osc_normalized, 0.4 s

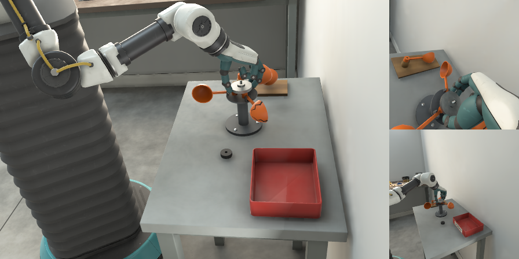R 471 -399 128, 0 0 -100, 100 -1 0, 47, tips 15 15 124, 24 78 126, 6 77 125, -9 40 62, -21 39 56. Base. Camera 112 -1187 635, 22 78 -59, 93 -35 -13

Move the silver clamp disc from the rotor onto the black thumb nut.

[0.003, -0.002, 0.021, 0.000, 0.000, 0.000, 0.33, 0.000, 0.000, 0.000, 0.000, 0.000, 0.000, 0.000, 0.000, 0.000, -0.005, -0.001, -0.024, -0.006, 0.007, -0.017, 0.000, 0.000, 0.000]
